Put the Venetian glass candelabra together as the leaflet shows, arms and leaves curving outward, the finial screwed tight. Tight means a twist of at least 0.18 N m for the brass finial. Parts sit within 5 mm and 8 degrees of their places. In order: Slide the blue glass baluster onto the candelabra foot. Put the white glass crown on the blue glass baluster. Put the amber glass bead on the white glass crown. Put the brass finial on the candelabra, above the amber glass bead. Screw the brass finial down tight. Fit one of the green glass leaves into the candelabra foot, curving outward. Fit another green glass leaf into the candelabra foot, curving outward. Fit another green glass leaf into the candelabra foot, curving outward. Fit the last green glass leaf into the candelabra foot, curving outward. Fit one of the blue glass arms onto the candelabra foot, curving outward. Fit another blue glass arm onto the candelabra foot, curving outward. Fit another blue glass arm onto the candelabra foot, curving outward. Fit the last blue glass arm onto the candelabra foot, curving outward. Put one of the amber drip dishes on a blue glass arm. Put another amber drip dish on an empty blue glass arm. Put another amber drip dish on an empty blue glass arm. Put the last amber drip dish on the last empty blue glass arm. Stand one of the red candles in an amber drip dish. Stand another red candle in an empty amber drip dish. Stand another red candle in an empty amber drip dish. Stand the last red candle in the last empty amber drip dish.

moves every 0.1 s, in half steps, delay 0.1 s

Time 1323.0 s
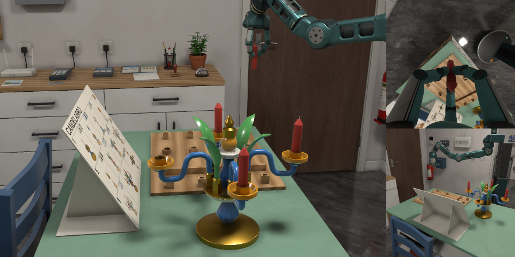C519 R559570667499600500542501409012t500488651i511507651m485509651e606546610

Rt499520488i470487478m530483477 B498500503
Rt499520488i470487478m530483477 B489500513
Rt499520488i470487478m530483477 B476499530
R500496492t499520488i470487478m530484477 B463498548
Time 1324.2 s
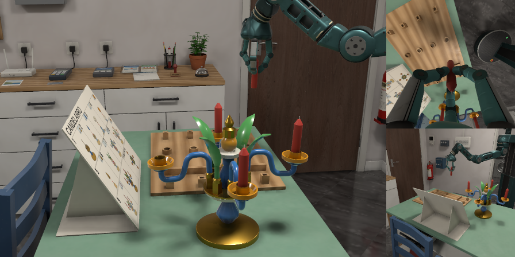C519 R550570586499600500572501431012t500488651i511507651m485509651e614546550

Rt499520488i470487478m530484477 B484499519
R496504511t499520488i470487478m530483477 B498499510
Rt499520488i470488478m530483477 B509499512
Rt499520488i470488478m530483477 B519500526
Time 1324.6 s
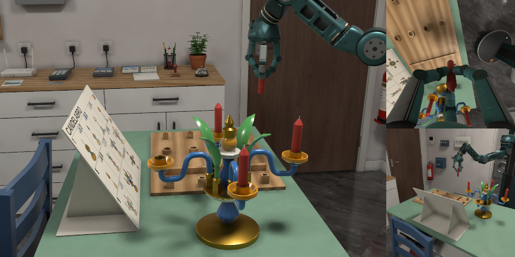C519 R552569571499600500577501436012t500488651i511507651m485509651e619546540

Rt499520488i470488478m530484477 B528500542
R494502493t499520488i470488478m531483477 B536501555
R494502493t499520489i470488479m531483477 B542502565
R495502495t499520488i470488478m531484477 B548503574
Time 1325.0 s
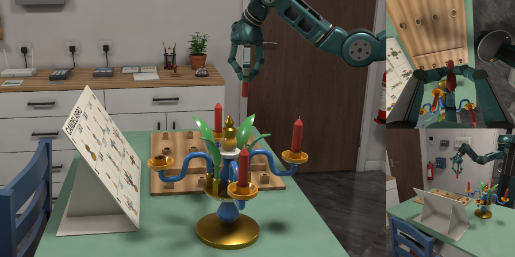C519 R533570557499600500584501446012t500488651i511507651m485509651e600546531

Rt499520488i470488478m530484477 B552503578
Rt499520488i470488478m531483477 B554504581
Rt499520489i470488479m531483477 B554504582
Rt499520489i470488479m531483477 B553504580
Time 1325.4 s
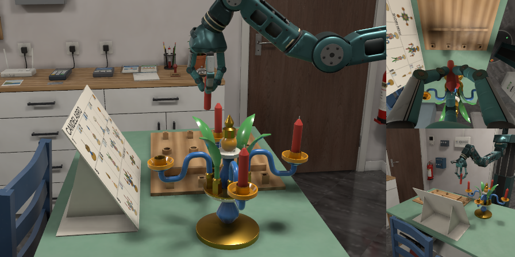C519 R508570528499600499593501463012t500488651i511507651m485509651e582546518

Rt499520489i470488479m531483477 B549503574
Rt499520488i470488478m531483476 B544503567
Rt499520488i470488479m531483477 B538503558
Rt499520488i470488479m531484477 B531502546
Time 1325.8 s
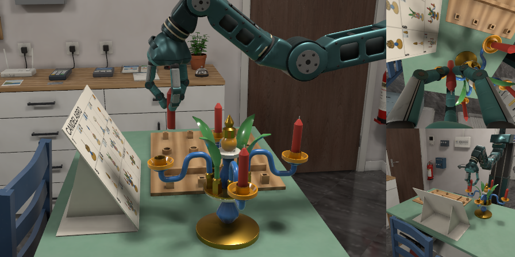C519 R488571491499600500599500483012t500488651i511507651m485509651e562546497

Rt499520488i470488479m531484477 B523501532
R503496505t499520488i470488478m531483476 B513501517
Rt499520488i470488478m531483476
R506496507t499520488i470488479m531483477
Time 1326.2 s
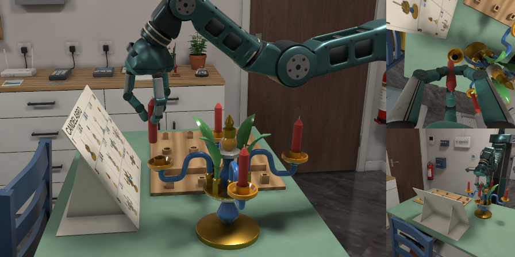C519 R481571472500600500600500494012t500488651i511507651m485509651e554546486

Rt499520488i470488479m531484477
Rt499520488i470488479m531484477
Rt499520488i470488478m531483476
Rt499520488i470488478m531483476
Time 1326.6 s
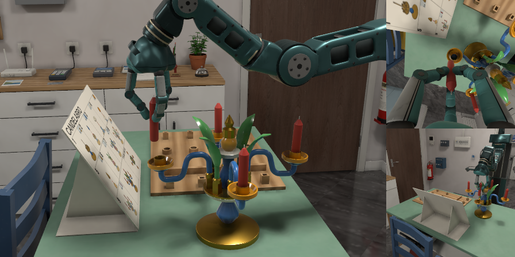C519 R482570473499600499600501494012t500488651i511507651m485509651e554546486

Rt499520488i470488479m531483477
Rt499520488i470488479m531484477
Rt499520488i470488479m531483477
Rt499520488i470488478m531483476
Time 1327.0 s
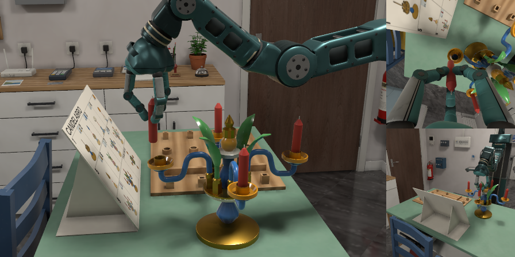C519 R481570473499600499600501494012t500488651i511507651m485509651e554546486

R500502500t499520488i470488478m531483476 B500500500
R500508502499508496500t499520489i470488479m531483477
R504516507498516492500t499520488i470488479m531484477
R507522511498522490500t499520488i470488479m531483477
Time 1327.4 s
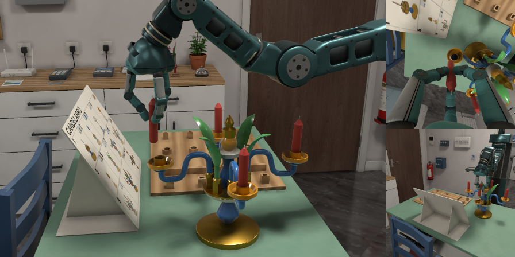C519 R481571473500600499600500492012t500488651i511507651m485509651e554546486

R507528511498522490500t499520488i470488479m531483476
R506526507498518492500t499520488i470488479m531483476
R503520503499512496500t499520489i470488479m531483477
R502512502t499520489i470489479m531483477
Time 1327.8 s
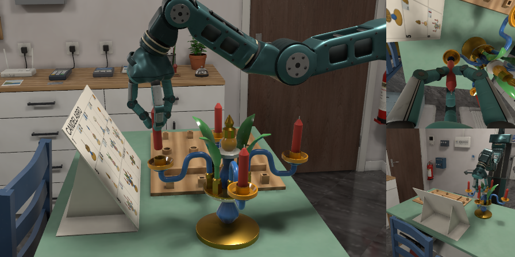C519 R483576475506600497597493478012t500488651i511507651m485509651e554546487

R500504500502502500500t499519489i470489479m531483477
R500500500t499520488i470489479m531483476
Rt499520488i470489479m531483476
Rt499520488i470489479m531483476
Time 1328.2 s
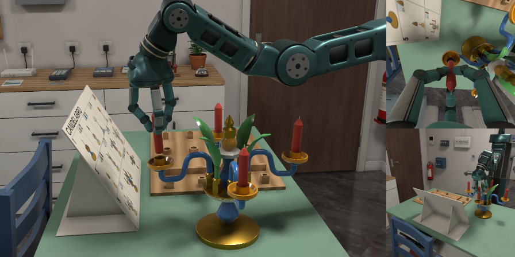C519 R483577475507600498596493475012t500488651i511507651m485509651e554546487

Rt499519488i470489479m531483476
Rt499519488i470489479m531483476
Rt499519488i470489479m531484476
Rt499519489i470489479m531484477
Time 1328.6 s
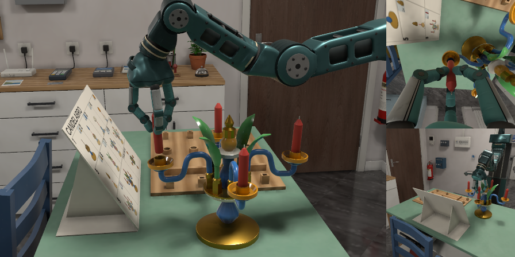C519 R483578475507600498596493475012t500488651i511507651m485509651e554546487

R502500500t499519489i470489479m531483477
R502502500498500502500t499519489i470489479m531483477
R502508500t499519488i470489479m531483476
R502514502t499519489i470489479m531484477
R502516502t499519489i470489479m531484477
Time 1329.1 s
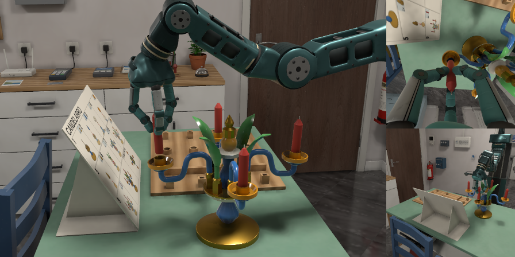C519 R483578475506600497597493475012t500488651i511507651m485509651e554548487

R500516500t499519489i470489479m531484477
R500514500t499519489i470489479m531483476
R502516500t499519489i470489479m531483476
R502516500t499519489i470489479m531484476
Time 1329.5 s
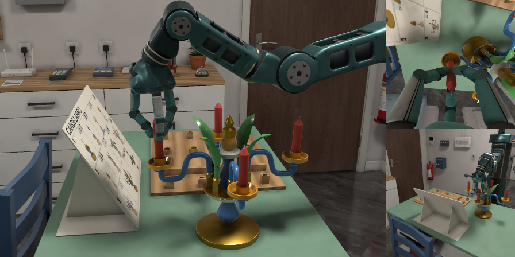C519 R483581475506600497597493475012t500488651i511507651m485509651e555550487

R500516500t499519489i470489479m531484477
R498512498501500496500t499519489i470489479m531484477
R496508499502500491500t499519489i470489479m531484476
R494502499502500491500t499519489i470489479m531483476
